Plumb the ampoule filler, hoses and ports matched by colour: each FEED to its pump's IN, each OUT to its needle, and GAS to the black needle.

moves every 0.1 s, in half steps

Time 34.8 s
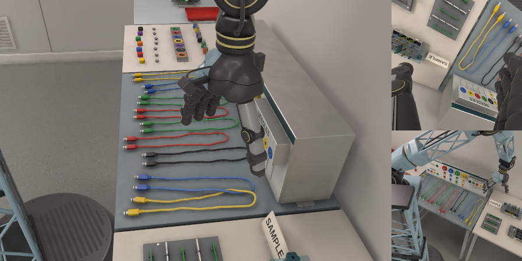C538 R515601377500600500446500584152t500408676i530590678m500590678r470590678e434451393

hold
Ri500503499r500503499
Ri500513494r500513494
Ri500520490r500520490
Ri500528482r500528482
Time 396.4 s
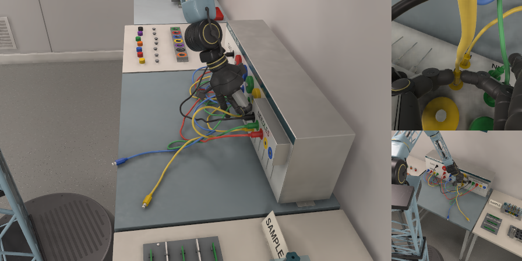C538 R541654467550584481477534591009t500484658i530597675m500516661r470598675e475494525

R529498505
hold
hold
hold
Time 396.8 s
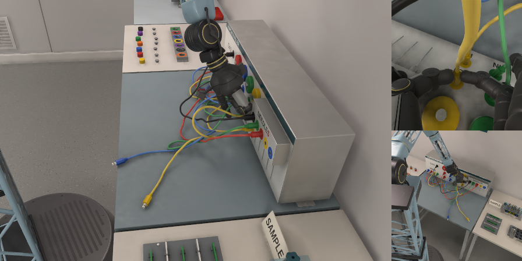C538 R541654467551584480479535591009t500484658i530598674m500516661r470598674e474496527

hold
R525500503503496506500t500524482m500461469
R519500503t500522485i500501500m500465474r500501500
R513502502t500512492i500512494m500479486r500510495
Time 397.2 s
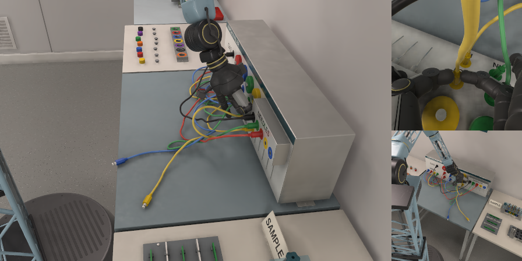C538 R541654467551584480478535591008t500484659i530599674m500515662r470599674e474496527

R507502503t500500498i500520488m500496496r500520488
R502502502t500497499i500516490m500502498r500514492
R494502501t500497499i500519486r500516488
R486502499t500497500i500514488m500502499r500511491
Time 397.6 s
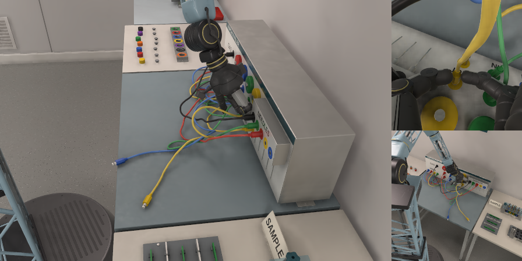C538 R540654467550584481477534591013t500481658i530619661m500517660r470618662e474495527

R484508499502494500500i500509493e506502489
R486512503501492496500t500499500
R493510503501494496500
Rt500501500i500499501m500500501
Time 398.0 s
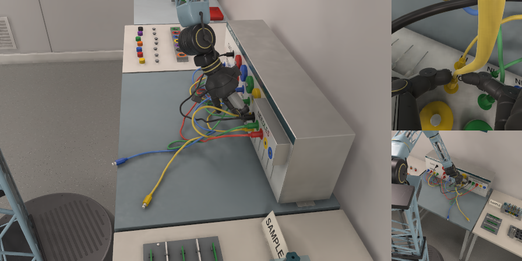C538 R538656467553583484474534590015t500480658i530626656m500518659r470624657e475497526

Rm500499501
hold
Rt500502500m500498500
R500498500t500505500m500495500
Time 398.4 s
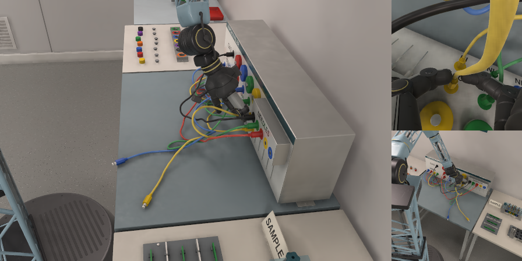C538 R538656468553583484474534590012t500481658i530625657m500516660r470624657e475497526

R500496498m500495500
Rt500504500m500495500
R504498501t500504500m500495500
R511498504t500499500m500499499
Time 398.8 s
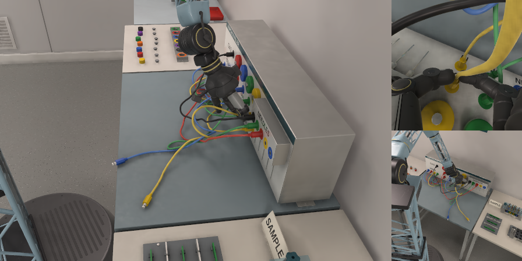C538 R538656467553583484474534590004t500485658i530625657m500512661r470624657e475496526

R517498505t500501499i500498501m500496498r500499501
R524498508t500503498i500495504m500492496r500494505
R529498511t500505498i500493506m500491496r500493506
R533496514i500492506r500493506
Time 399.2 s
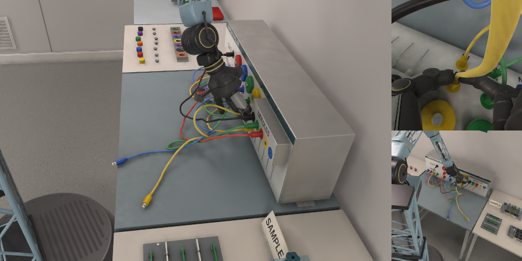C538 R540656467552584483475534591003t500485657i530620661m500511660r470619662e475496526

R536494516i500492506r500492506
R538494517i500492506r500492506
R536494520t500504499i500492505r500492506
R523494516i500492505r500492505
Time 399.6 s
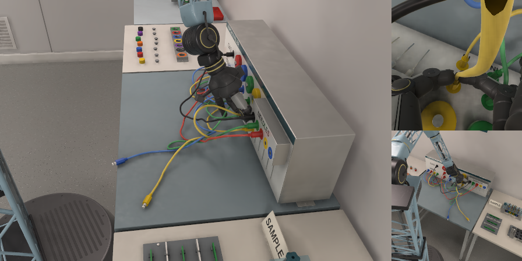C538 R540656467552584483475534591003t500485657i530610668m500511659r470611668e475497525

R510496510i500492505r500493505
R503496507i500492505r500496503
R500498502i500492505r500496502
R500498502i500492504r500501499
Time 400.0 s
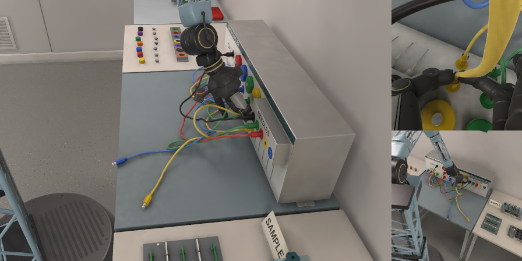C538 R540656467553583484474534591003t500484658i530603673m500511660r470603673e475497526

Ri500493504m500492496
Ri500494503
Ri500494502
Rt500505498i500496501
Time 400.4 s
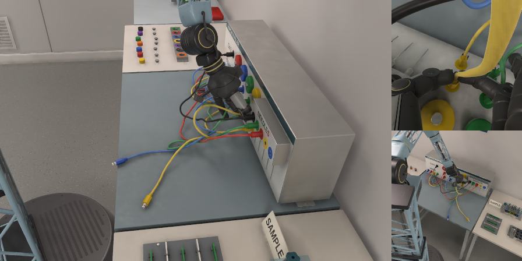C538 R540656468553583484474534590003t500484658i530597675m500511660r470603674e475496526

Ri500497501
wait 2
Rt500504498i500501500m500494496r500506496
Rt500498499i500512494m500501498r500517488
Rt500492500i500517490m500510499r500519486
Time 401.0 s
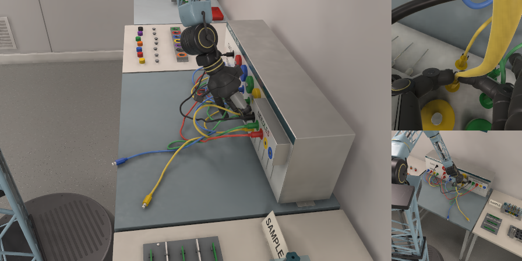C538 R540656467553583484474534590004t500484657i530600674m500511660r470606672e475496526

Rt500490500i500520487m500512500r500515489
Rt500490501i500519486m500511501r500506495
Rt500495501i500512491m500507501r500505496
Ri500506495m500504500r500505495
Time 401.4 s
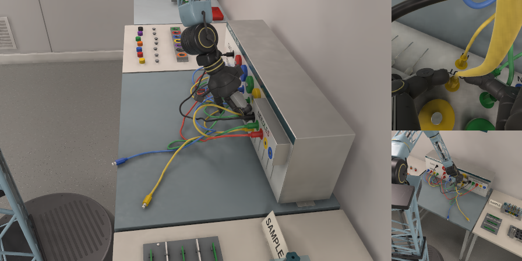C538 R540656468553583484474534591024t500475658i530623658m500522660r470620661e475496526

Rm500503500
Rr500503497
Ri500502498
R494492501t500498500
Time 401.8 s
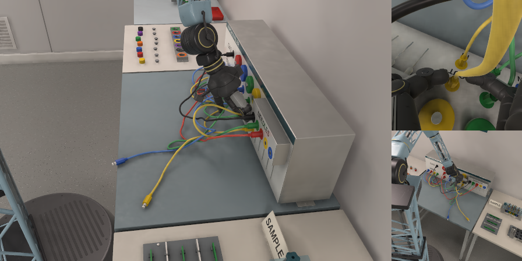C538 R540656468553583484474534590026t500475658i530623659m500524660r470624657e474497526

R484478503
R465460500t500499500
R440446495m500499500
R418440485t500501500
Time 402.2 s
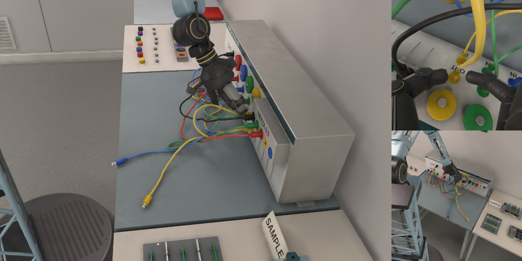C538 R532648467553583484474534590028t500474658i530623659m500525660r470624657e471488529

R401440474m500498500e479442506
R394444467502504502500m500499500e484442493
R393446461505510503500e488442480
R397454452511528504500e496436456
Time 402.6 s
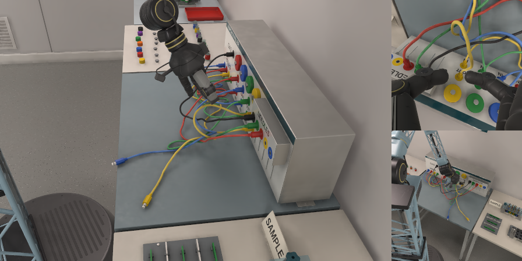C538 R510635461552584484477532592026t500474658i530623659m500524660r470625657e468476528

R404466443522554506500
R418478432528572507500
R439492426528578507500
R453502425523580506500
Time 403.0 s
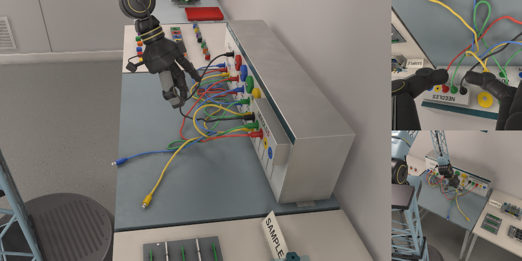C538 R492630447539589477522515596026t500474658i530623659m500524660r470625657e470461507

R463510423521584504500
R469514420517586503500
R470518418513588502500
R471522420510588500500
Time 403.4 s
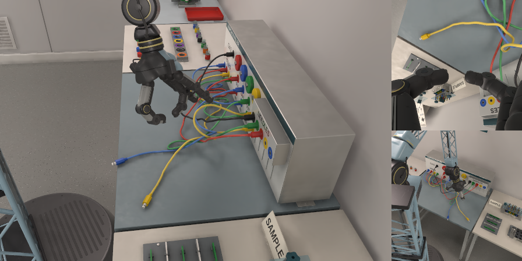C538 R484633429520593469577504564026t500474658i530623659m500524660r470625657e473458486

R470530424504588497500
R472544426499588496500
R475566433495588493500
R479584443490582492500
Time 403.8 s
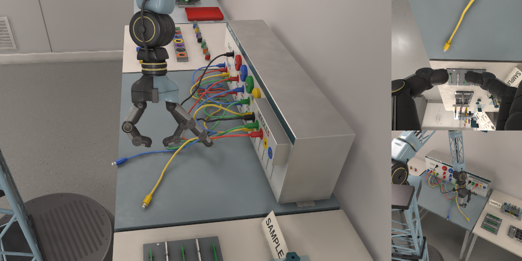C538 R477643413500593463600500501026t500474658i530623659m500524660r470625657e479469477

R483594454489564494500
R488592470491542496500
R492574479493520497500
R495548487
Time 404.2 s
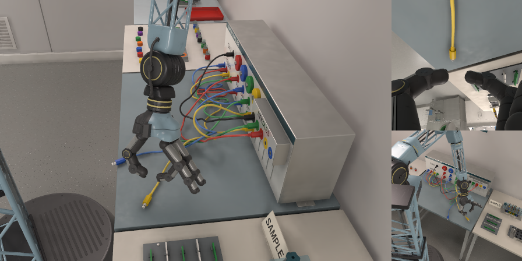C538 R474662405489591459594496466026t500474658i530623659m500524660r470625657e487493480

R497522494
hold
hold
hold
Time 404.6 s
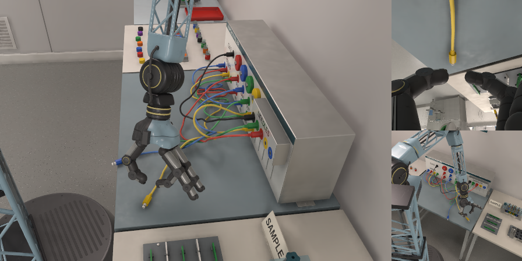C538 R474665405489590459594496466026t500474658i530623659m500524660r470625657e487496479

R498518500
R494538501500498500500
R492550500500496500500
R494552499
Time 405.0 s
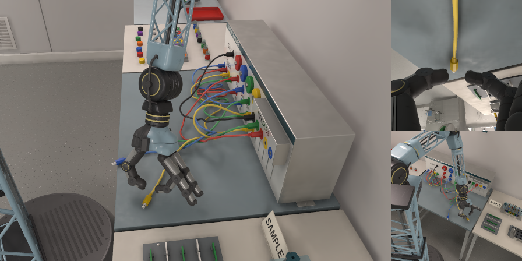C538 R473672405490590458595496468026t500474658i530623659m500524660r470625657e488502477

R493544497502498500500
R497530496
R500516498
Ri500501499
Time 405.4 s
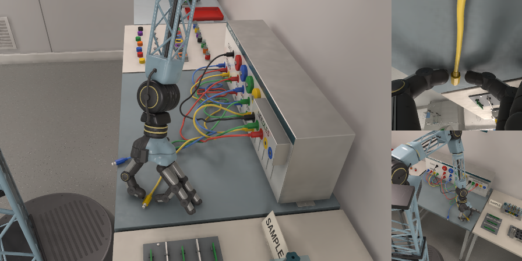C538 R472678404491591459595495469026t500475658i530624658m500524660r470625657e489508474

R500502500i500501499
Ri500499500
Rt500501500i500501499m500499500
R500504498t500504500i500501499m500495500
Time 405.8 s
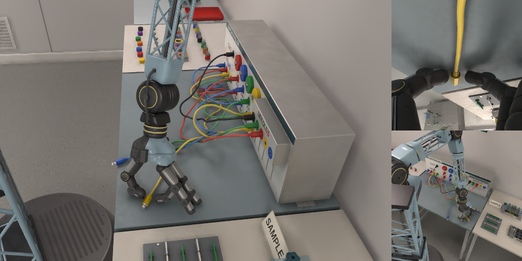C538 R472678404491591459595495469025t500475657i530623658m500523660r470625657e489508473

hold
R498504498t500504501m500495500
Rt500503501m500495500
R500504498m500495500
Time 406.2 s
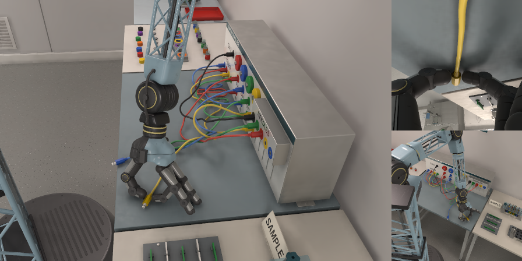C538 R472679404491591459595495469015t500479657i530625657m500518660r470625657e489508473

Rt500502501m500495500
Rt500502499m500494497r500499501
R500504498t500511494i500497503m500481488r500495505
R500500498t500519488i500493506m500470477r500493506
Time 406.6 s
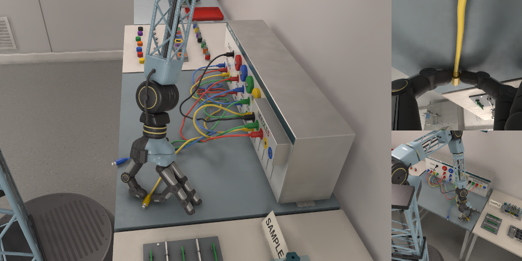C538 R472679404491591459595495469010t500480657i530625657m500514659r470624658e489508473

R500492498t500521486i500489509m500468475r500493506
R498482498t500523486m500466474r500492506
R496476501i500489508r500492506
R498484500i500494505m500465474r500492506
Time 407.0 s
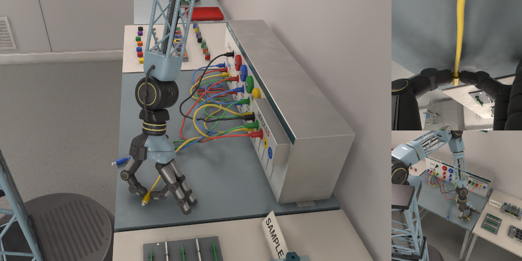C538 R471675404491591459595495469009t500482657i530611668m500514660r470614665e489505473

Rt500519488i500497502m500468477r500492505
Rt500516490i500497502m500472481r500492505
R500498500t500513492i500495503m500477485r500492505
R500498500t500510494m500482489r500492505
